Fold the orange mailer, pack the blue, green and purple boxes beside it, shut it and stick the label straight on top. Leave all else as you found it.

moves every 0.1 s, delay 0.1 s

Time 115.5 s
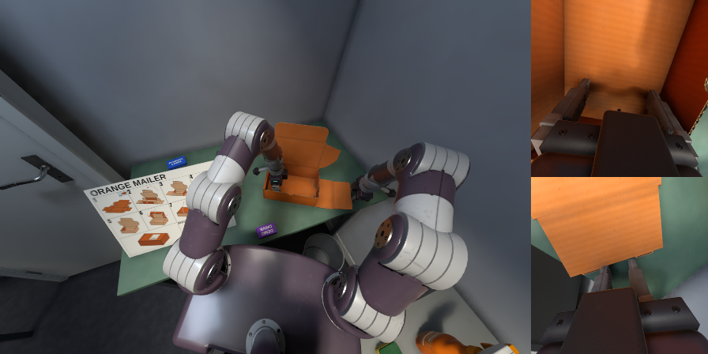C555 R605675353506597523523477595030e581563303 L520680365518598496482499402094e491567332 E512554

R496489500502514506500
R495488501501517508500
R494486502501518509500
R491485503501517510500
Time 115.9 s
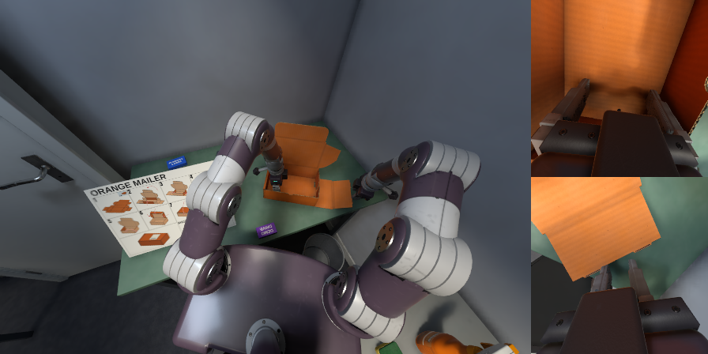C555 R604670352502597524545478587030e581560301 L520680365518598496482499402094e491567332 E512554

R489485504501517511500
R486487505501517512500
R483489505501517512500
R481493505500516512500
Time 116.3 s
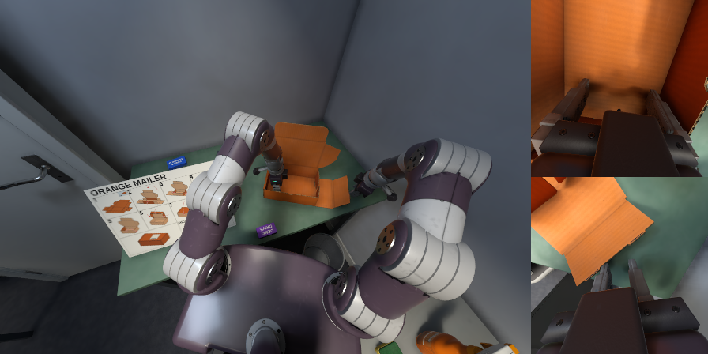C555 R599665353493596525566486573030e581557299 L520680365518598496483499402094e492567332 E512554

R479497505499516512500
R476501505497516513500
R475504505494515513486
R480513504492515512500
